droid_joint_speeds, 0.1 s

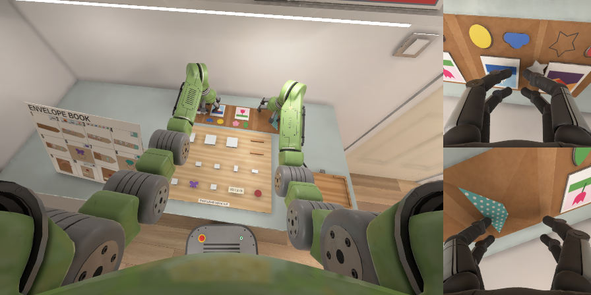R joints 6 19 19 73 152 103 79, 678 -245 34, 45 2 -89, 40 89 22, 86, tips 19 -51 146, 18 51 146, -18 51 146, -18 -51 147. L joints -11 42 14 44 155 99 62, 717 54 30, 26 -15 -95, 15 98 -11, 16, tips 18 16 146, 18 -17 146, -18 -16 146, -18 15 146. Torso joints 682. Base. Head 0 60. Camera 100 0 691, 50 0 -87, 0 -100 0

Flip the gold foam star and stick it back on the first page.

[0.00, 0.00, 0.00, 0.00, 0.00, 0.00, 0.00, 0.31, 0.000, 0.000, 0.000, 0.000, 0.000, 0.000, 0.000, 0.000, 0.000, 0.000, 0.000, 0.000, 0.01, 0.02, 0.00, -0.01, 0.00, 0.00, -0.01, 0.90, 0.000, 0.000, 0.000, 0.000, 0.019, -0.002, 0.000, 0.019, -0.001, 0.000, -0.013, -0.004, 0.000, 0.000, 0.000, 0.00, 0.00, 0.00]
